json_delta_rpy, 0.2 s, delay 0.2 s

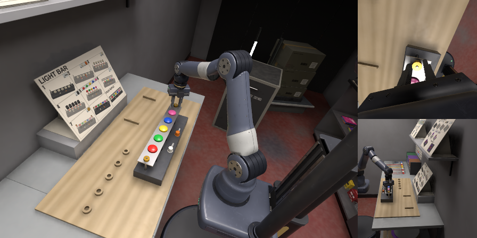R 434 -355 140, 0 0 -100, -86 -51 0, 31. Base. Camera 266 551 795, 11 -77 -63, -94 -28 17

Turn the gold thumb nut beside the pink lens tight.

{"arm": {"position": {"x": -0.1, "y": 0.7, "z": -0.4}, "rotation": {"roll": 0.1, "pitch": -0.1, "yaw": 24.3}}}
